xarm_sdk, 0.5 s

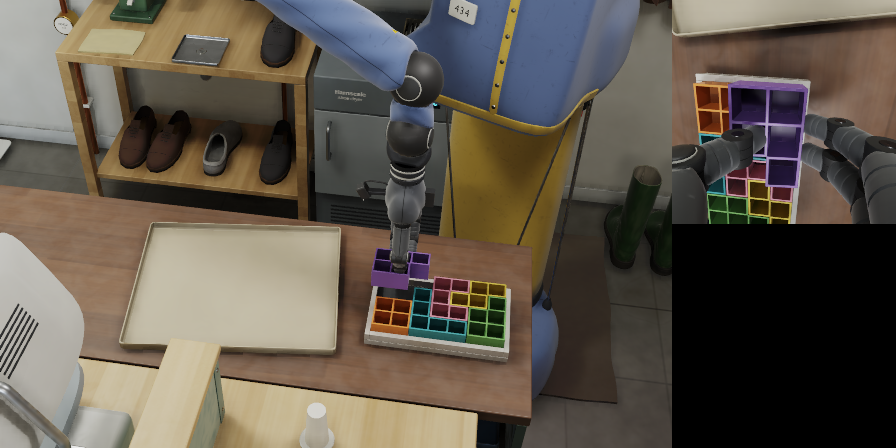R 629 84 109, 7 4 -100, -92 -39 -8, 29, tips 0 -27 176, 15 25 178, -15 25 178. Base. Camera 1671 592 1266, -62 -39 -68, -53 85 1
arm.set_servo_cartesian([628.9, 84.0, 109.1, -175.4, 0.8, -67.2])
arm.set_gripper_position(165)
arm.move_thumb(0.0, -26.7, 176.1)
arm.move_index(15.2, 25.3, 177.9)
arm.move_middle(-15.2, 25.3, 177.7)
base.move(0.0, 0.0, 0.0)

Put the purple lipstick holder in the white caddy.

arm.set_servo_cartesian([627.6, 93.8, 96.3, -180.5, 0.3, -67.0])
arm.set_gripper_position(81)
arm.move_thumb(0.0, -11.6, 171.0)
arm.move_index(15.2, 12.6, 174.3)
arm.move_middle(-15.2, 12.5, 173.6)
